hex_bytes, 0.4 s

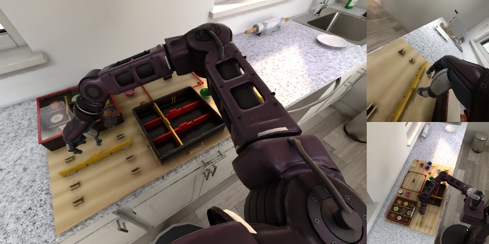R -275 418 236, -1 100 0, -86 -1 -52, 26, tips 13 13 105, 13 66 105, 5 36 62, -8 34 56, -18 33 50. Base. Camera 1420, 0 79 62, 100 0 0

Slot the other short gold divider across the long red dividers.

8267EB8EB82C8217E2AE4800800800800800800800800800800800800800800800800800800
